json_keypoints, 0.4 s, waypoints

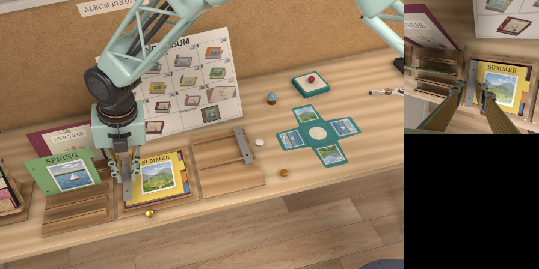R 830 -487 61, 21 0 -98, -98 -1 -21, 24. Base. Camera 634 46 778, -5 -65 -76, -98 19 -11
{"arm": {"points": [804.3, -487.1, 178.0, 851.2, -487.2, 65.3, 808.0, -487.4, 56.1]}, "base": [0.0, 0.0, 0.000]}

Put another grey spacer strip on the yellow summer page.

{"arm": {"points": [814.4, -488.3, 163.7, 850.9, -487.9, 47.7, 811.7, -488.3, 42.1]}, "base": [0.1, 0.0, 0.000]}
